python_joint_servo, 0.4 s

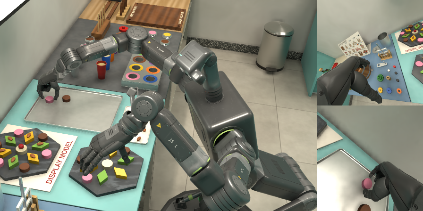R joints 130 58 -116 80 -104 58 -132, 676 -431 29, -1 0 -100, 94 -34 -1, 26, tips 15 19 124, 15 75 126, 6 44 74, -10 40 66, -21 39 59. L joints 146 54 -83 92 91 -97 39, 546 287 300, 0 0 -100, -100 0 0, 96, tips 15 12 123, 21 -106 124, 4 -106 125, -13 -107 122, -28 -104 102. Torso joints 94. Base. Camera 687 1130 1139, -25 -76 -60, -96 26 7
right.servo_j([2.267, 1.006, -2.019, 1.395, -1.816, 1.009, -2.301])
right.gripper.move(0.026)
right.move_thumb(0.015, 0.019, 0.124)
right.move_index(0.015, 0.075, 0.126)
right.move_middle(0.006, 0.044, 0.074)
right.move_ring(-0.010, 0.040, 0.066)
right.move_little(-0.021, 0.039, 0.059)
left.servo_j([2.547, 0.937, -1.452, 1.614, 1.582, -1.696, 0.679])
left.gripper.move(0.096)
left.move_thumb(0.015, 0.012, 0.123)
left.move_index(0.021, -0.106, 0.124)
left.move_middle(0.004, -0.106, 0.125)
left.move_ring(-0.013, -0.107, 0.122)
left.move_little(-0.028, -0.104, 0.102)
torso.move(0.094)
base.move(0.000, 0.000, 0.000)

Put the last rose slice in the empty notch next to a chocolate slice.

right.servo_j([2.251, 1.007, -2.022, 1.400, -1.830, 0.993, -2.286])
right.gripper.move(0.017)
right.move_thumb(0.015, 0.025, 0.124)
right.move_index(0.015, 0.066, 0.126)
